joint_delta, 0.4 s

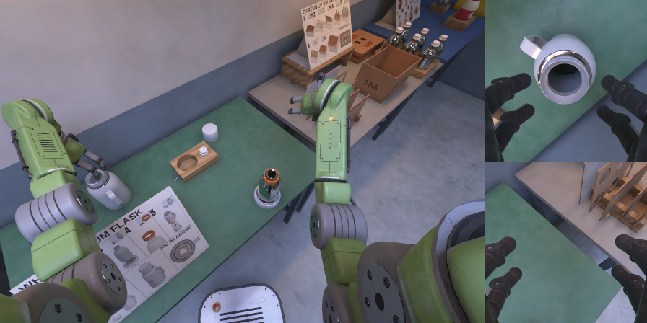R joints 12 -6 69 55 154 89 -117, 676 -325 314, 67 -15 -73, -21 -98 0, 100, tips 19 -58 146, 18 58 147, -18 58 146, -18 -58 146. L joints 29 30 45 26 135 127 -1, 576 466 215, 0 0 -100, 29 96 0, 69, tips 18 42 147, 18 -43 146, -18 -43 147, -18 43 147. Torso joints 832. Base. Camera 106 -8 847, 56 -8 -82, -14 -99 0

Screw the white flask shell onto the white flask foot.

R500500500500500500500499t500500500i500500499m500501500r500500500 L500502462512523462523498t500499500i500501500m500501500r500499500 B500500500
